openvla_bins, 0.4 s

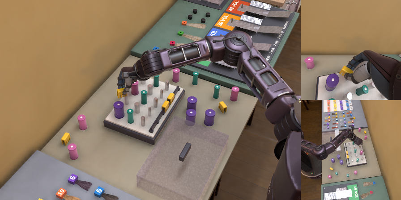R -93 -37 1346, -29 76 58, -40 -65 65, 11, tips 13 27 104, 20 51 105, 5 50 105, -8 33 49, -18 33 44. Base. Camera 1049, -1 -71 -70

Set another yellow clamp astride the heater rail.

161 142 104 123 83 92 0 128 128 128 128 128 128 128 128 128 128 128 128 128 129 128 128 128 128
